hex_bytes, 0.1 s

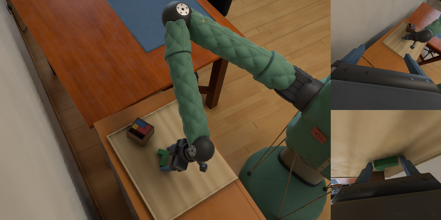R 9 1188 477, -55 82 16, -28 0 -96, 77. L 208 905 118, -72 57 39, 48 2 88, 110. Camera 1216, 0 86 51, 100 0 0

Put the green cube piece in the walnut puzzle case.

800800800800800800A8F800800800800800800000
